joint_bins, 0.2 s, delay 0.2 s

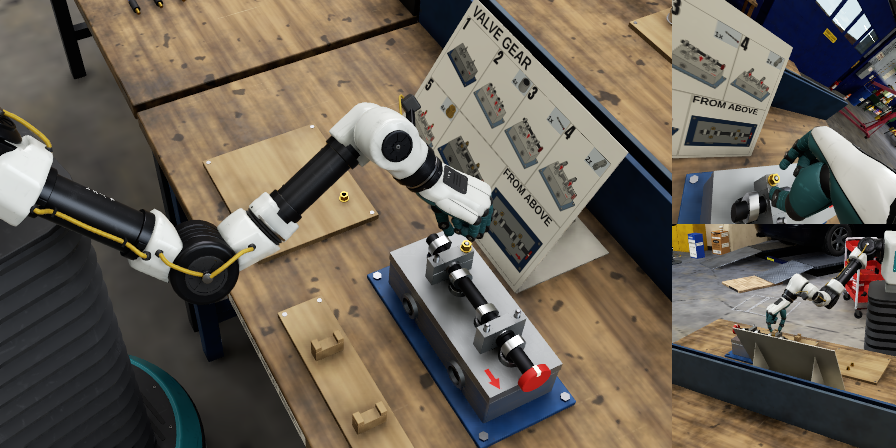R joints 36 31 80 0 -85 39, 552 -537 162, 6 -7 -100, 64 -77 9, 13, tips 15 26 124, 15 67 125, 7 43 73, -10 41 65, -21 39 59. Torso joints 401. Base. Camera -161 -1059 1197, 43 48 -76, 75 -66 0

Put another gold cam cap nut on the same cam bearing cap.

119 127 149 143 124 112 36 128 128 128 128 128 128 128 128 128 128 128 128 128 128 128 128 128 128 128
